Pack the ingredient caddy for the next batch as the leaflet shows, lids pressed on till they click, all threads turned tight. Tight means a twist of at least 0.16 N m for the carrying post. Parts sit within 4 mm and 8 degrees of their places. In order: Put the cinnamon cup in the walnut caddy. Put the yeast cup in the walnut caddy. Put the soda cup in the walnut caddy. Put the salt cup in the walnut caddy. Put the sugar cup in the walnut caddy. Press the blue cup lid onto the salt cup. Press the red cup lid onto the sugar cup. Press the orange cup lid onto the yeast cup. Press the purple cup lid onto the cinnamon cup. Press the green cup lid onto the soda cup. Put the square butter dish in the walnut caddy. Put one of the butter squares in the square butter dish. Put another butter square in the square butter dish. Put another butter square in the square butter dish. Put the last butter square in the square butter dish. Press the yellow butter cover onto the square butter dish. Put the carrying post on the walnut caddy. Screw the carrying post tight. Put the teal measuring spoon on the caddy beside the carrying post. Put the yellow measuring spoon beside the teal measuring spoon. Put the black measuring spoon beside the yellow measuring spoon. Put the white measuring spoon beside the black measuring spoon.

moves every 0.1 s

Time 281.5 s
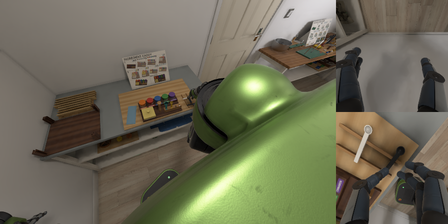C555 R559692411501600507583503445026t500485646i512536647m488518647e546650316 L344697206486599502525505403126t500575645i512426647m488426647e431654207 E455555

R507505512484512510500
R503504505491507505500
hold
hold
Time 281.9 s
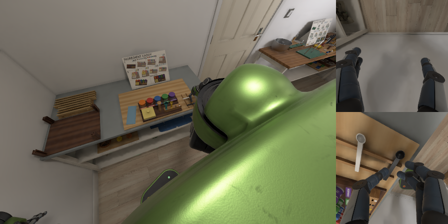C555 R560693414493599492577501436026t500485646i512536647m488518647e550645325 L344697206486599502525505403126t500575645i512426647m488426647e431654207 E455555

hold
hold
hold
R500502499500501501500
R499505499500503501500
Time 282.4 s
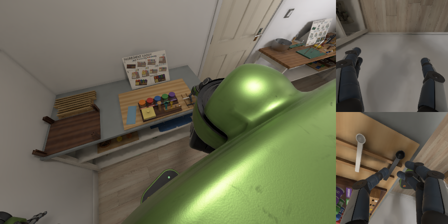C555 R560694414492599492576501435026t500485646i512536647m488518647e550645325 L344697206486599502525505403126t500575645i512426647m488426647e431654207 E455555

R499509499500504501500
R499513499500504501500
R499514499
R500514498
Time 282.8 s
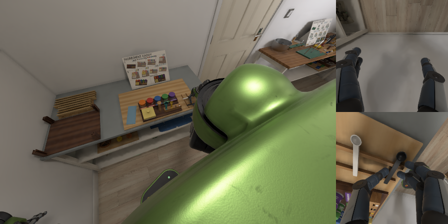C555 R560698414491599492574501432026t500485646i512536647m488518647e550645324 L344697206486599502525505403126t500575645i512426647m488426647e431654207 E455555

R500510499
hold
Rm500502501
Rm500504501
Rm500506502
Rm500507502
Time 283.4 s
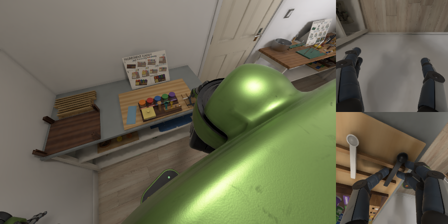C555 R560700414491599492573501432025t500485646i512536647m488516646e550645324 L344697206486599502525505403126t500575645i512426647m488426647e431654207 E455555

Rt500505500m500493501
hold
hold
Rm500496500
Rt500503499m500496500
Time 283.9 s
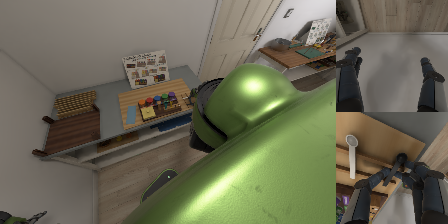C555 R560700414491599492573501432019t500488646i512536647m488512648e550645324 L344697206486599502525505403126t500575645i512426647m488426647e431654207 E455555

Rt500504499m500495500
Rt500505498m500495500
Rt500505498
Rt500506498m500495499
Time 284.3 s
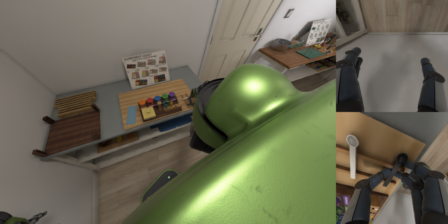C555 R560700414491599492573501432018t500489646i512536647m488511649e550645324 L344697206486599502525505403126t500575645i512426647m488426647e431654207 E455555

R501500499t500506498
hold
R501500499500501500500
hold
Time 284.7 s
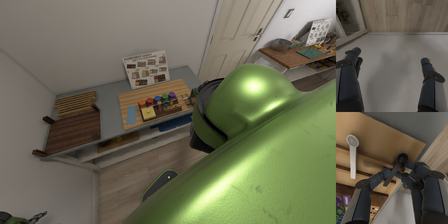C555 R560700414491599492573501432017t500490646i512536647m488512649e550645324 L344697206486599502525505403126t500575645i512426647m488426647e431654207 E455555

hold
hold
R501494499501499500500
R500487499503498499500
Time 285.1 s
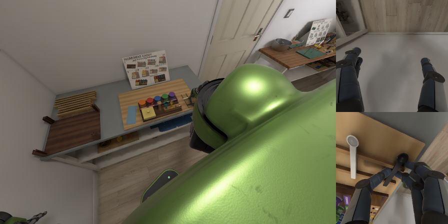C555 R560699414491599493573501432017t500490645i512536647m488512650e550645324 L344697206486599502525505403126t500575645i512426647m488426647e431654207 E455555

R499478498510492495500
R496471496518486491500
R491467493526479487500
R486465491531475485500
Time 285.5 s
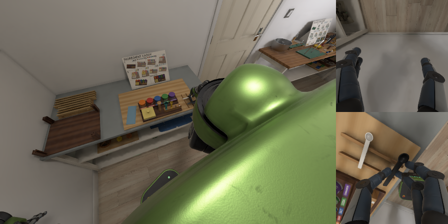C555 R559690413501599512583506445017t500491645i512536647m488513650e547649317 L344697206486599502525505403126t500575645i512426647m488426647e431654207 E455555

R480467488533473483500
R475470487534472483500
R470476485534472483500
R467482484535472483500
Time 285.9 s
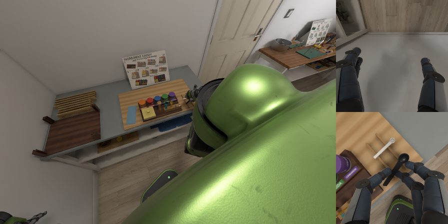C555 R551681410509586549597504475017t500491645i512536647m488513650e541655301 L344697206486599502525505403126t500575645i512426647m488426647e431654207 E455555

R465488483535472483500
R464493483535472483500
R463495483535472483500
R463497484535472483500
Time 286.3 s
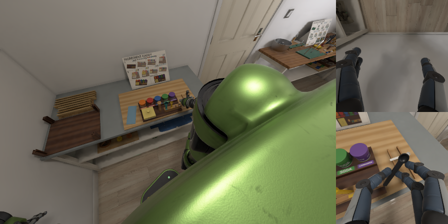C555 R539678406503559580599488505017t500491645i512536647m488513650e535658282 L344697206486599502525505403126t500575645i512426647m488426647e431654207 E455555

R464497484535472483500
R464498484535472483500
R465498485534473483500
R468498487532475484500
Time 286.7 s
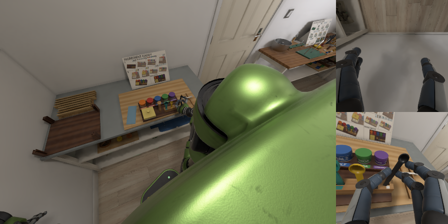C555 R527676402484527595590463525017t500491645i512536647m488513650e532657270 L344697207486599502525505403126t500575645i512426647m488426647e431654207 E455555

R475500490525481488500
R483503493517487492500
R491504496509492496500
R496504498
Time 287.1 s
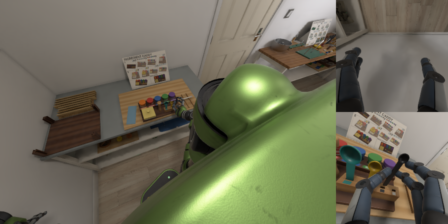C555 R521677400472511595581450530017t500491645i512536647m488513650e532657268 L344697207486599502525505403126t500575645i512426647m488426647e431654207 E455555

R500503499
hold
hold
hold
R500500500500502500500
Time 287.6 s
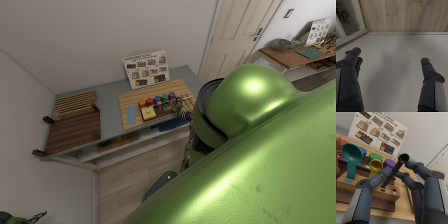C555 R520678400471510595581450530017t500491645i512536647m488513650e532657268 L344697207486599502525505403126t500575645i512426647m488426647e431654207 E455555

R500500500500503499500
R499500499500507498500
R498500499500509497500
R497499499500511497500
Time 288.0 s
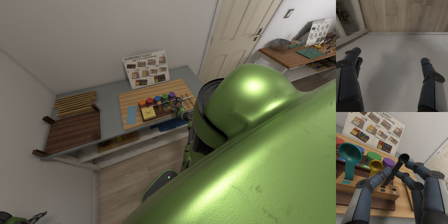C555 R520678400478511597582448524017t500491645i512536647m488513650e532656266 L344697206486599502525505403126t500575645i512426647m488426647e431654207 E455555

R497499499501512496500
R498499499501510497500
R499499499501507498500
R500500499500504499500
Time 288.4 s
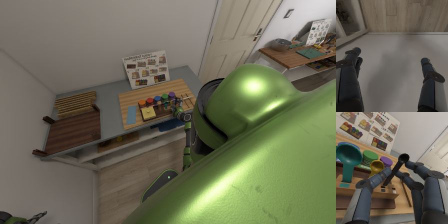C555 R519678400489511599582445515017t500491645i512536647m488513650e533656262 L344697207486599502525505403126t500575645i512426647m488426647e431654207 E455555

hold
hold
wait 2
R501503500
R501505499
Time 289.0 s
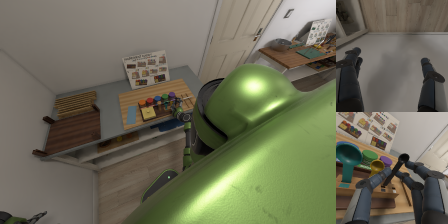C555 R519678400490511599582445515017t500491645i512536647m488513650e533656261 L344697207486599502525505403126t500575645i512426647m488426647e431654207 E455555

R501506499
R501505499
hold
R501503500
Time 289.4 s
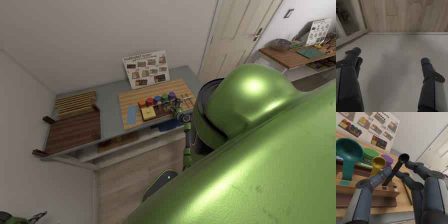C555 R519680399490511599582445515017t500491645i512536647m488513650e533656261 L344697207486599502525505403126t500575645i512426647m488426647e431654207 E455555

R501503500
R501503500
hold
hold
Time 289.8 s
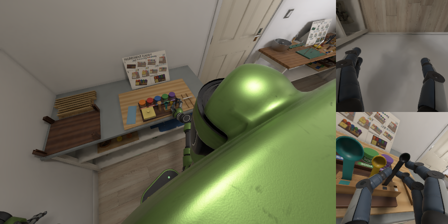C555 R519680400490511599582445514016t500492645i512536647m488513650e533656262 L344697207486599502525505403126t500575645i512426647m488426647e431654207 E455555

R501502500
hold
hold
R501498499
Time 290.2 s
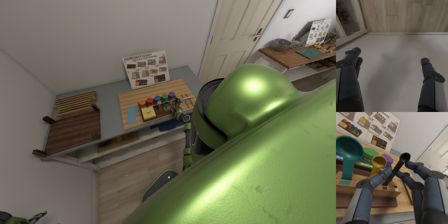C555 R519681400490511599582445514016t500492645i512536647m488514650e533656262 L344697207486599502525505403126t500575645i512426647m488426647e431654207 E455555

R501494499
R501493499
hold
hold
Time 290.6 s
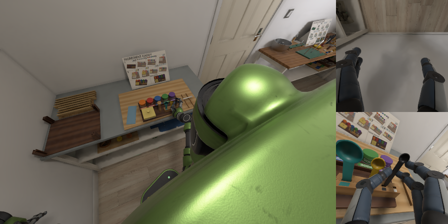C555 R519679400490511599582445515016t500492645i512536647m488514650e533656261 L344697207486599502525505403126t500575645i512426647m488426647e431654207 E455555

hold
hold
R500501500500502501500
R499503500501503501500
R499504500
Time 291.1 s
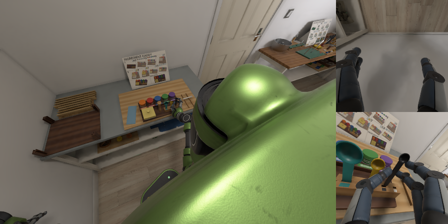C555 R519679400491511599583445513016t500492645i512536647m488514650e533655261 L344697207486599502525505403126t500575645i512426647m488426647e431654207 E455555

hold
R501503499
R501503499
R501504500
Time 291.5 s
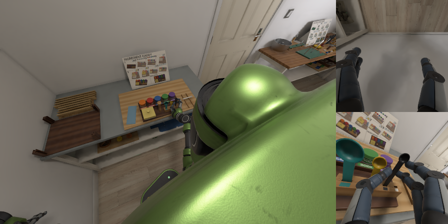C555 R519680400492510599583446512016t500492645i512536647m488514650e534655261 L344697207486599502525505403126t500575645i512426647m488426647e431654207 E455555

R501503500
R501502500
hold
hold
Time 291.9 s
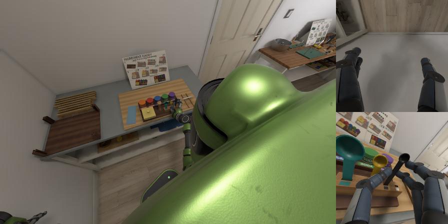C555 R519681400492510599583446512016t500492645i512536647m488514650e534655261 L344697207486599502525505403126t500575645i512426647m488426647e431654207 E455555

hold
R501503499
R501507499
R501511500
R501512500
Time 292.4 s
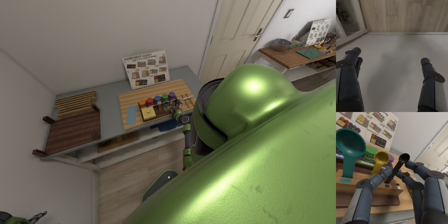C555 R519684400492510599583446512016t500492645i512536647m488514650e534656261 L344697207486599502525505403126t500575645i512426647m488426647e431654207 E455555

R501512500
R501511500
R501508500
hold
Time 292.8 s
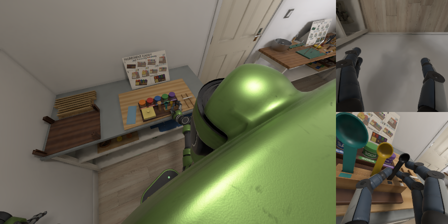C555 R519687400492510599583445512016t500492645i512536647m488514650e534656262 L344697207486599502525505403126t500575645i512426647m488426647e431654207 E455555

hold
hold
hold
Rt500489501i500498500m500507499
Rt500488500
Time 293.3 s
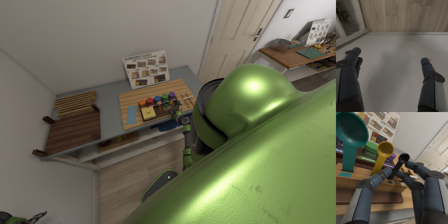C555 R519687400492510599583446512019t500489645i512536647m488514650e534656262 L344697207486599502525505403126t500575645i512426647m488426647e431654207 E455555

Rt500489500m500507499
Rt500490501m500503498
Rt500492502m500498497
Rt500494503m500497498
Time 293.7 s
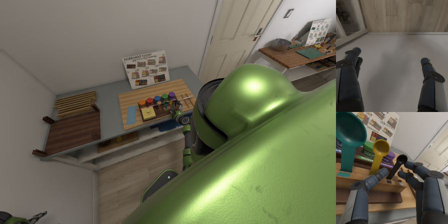C555 R519687400492510599583446512027t500483644i512534647m488519647e533656262 L343697207486599502525505403126t500575645i512426647m488426647e431654207 E455555

Rt500498504
Rt500502503
R499500500t500503503m500499500
Rt500504501
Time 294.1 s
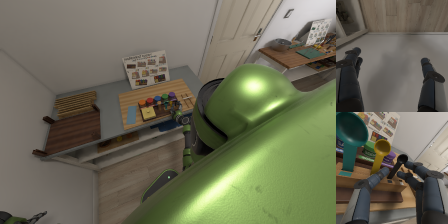C555 R519687400492510599583445512023t500486647i512534647m488517646e533656262 L344697207486599502525505403126t500575645i512426647m488426647e431654207 E455555

Rt500503499
Rt500500497
Rt500494497
Rt500497498
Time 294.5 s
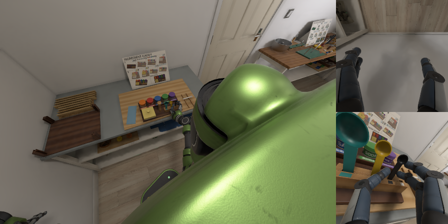C555 R519687400492510599583445512022t500487645i512534647m488516646e534656262 L344697207486599502525505403126t500575645i512426647m488426647e431654207 E455555

Rt500503500i500502500m500493500
Rt500507502
hold
Rt500502501m500494500
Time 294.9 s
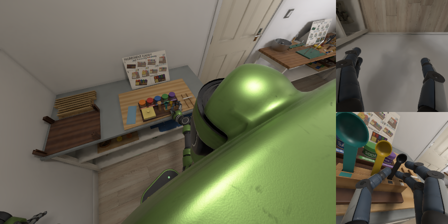C555 R519687400492510599583446512018t500490646i512536647m488514647e534656262 L344697207486599502525505403126t500575645i512426647m488426647e431654207 E455555

Rt500501499m500490498
Rt500500498m500488497
Rt500500497m500485495
Rt500500496m500486494
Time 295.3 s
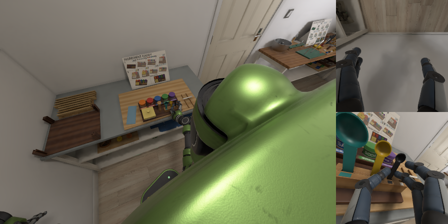C555 R519687400492510599583445512019t500488646i512536647m488511648e534656262 L344697207486599502525505403126t500575645i512426647m488426647e431654207 E455555

Rt500502496m500488494
hold
hold
hold
Rt500498504i500498500m500508500
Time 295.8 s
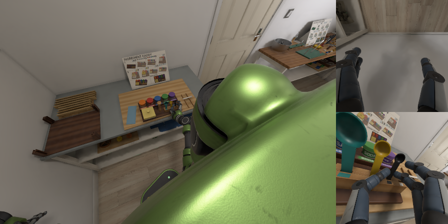C555 R519687400493510599583445512019t500487643i512536647m488510647e534656262 L344697207486599502525505403126t500575645i512426647m488426647e431654207 E455555

Rt500499504m500507499
Rt500501504m500507499
Rt500499503m500506500
Rt500497501m500502501
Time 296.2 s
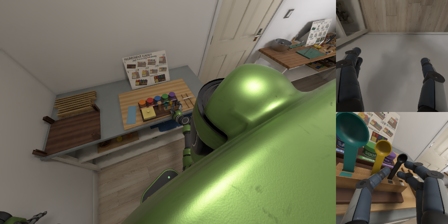C555 R519687400492510599583445512022t500487648i512534647m488518646e534656262 L344697207486599502525505403126t500575645i512426647m488426647e431654207 E455555

Rt500496499m500499501
Rt500494497
Rt500493497m500498500
Rt500494497
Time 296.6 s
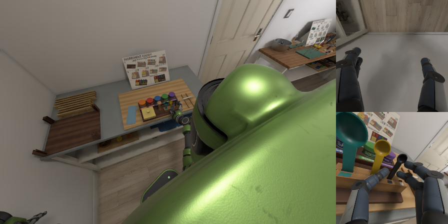C555 R519687400492510599583446512025t500484644i512534647m488516647e533656262 L344697207486599502525505403126t500575645i512426647m488426647e431654207 E455555

Rt500496499
Rt500498502
Rt500500504
hold
hold
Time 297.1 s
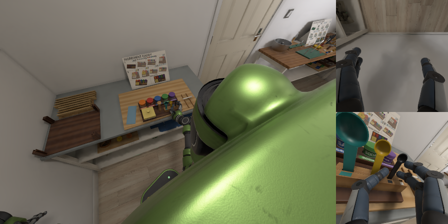C555 R519687400492510599583445512024t500485645i512534647m488516647e534656262 L344697207486599502525505403126t500575645i512426647m488426647e431654207 E455555

R501496495
R502493489500501501500
R508491484496504503500
R517492482492507505500t500499501
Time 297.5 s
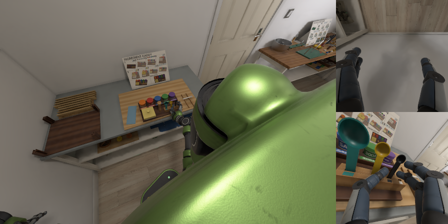C555 R520686397493511599584446512025t500484646i512534647m488516647e533655259 L344697206486599502525505403126t500575645i512426647m488426647e431654207 E455555

R532493486484513510500
R545496490476518515500
R556497496470522519500
R562499501467525520500
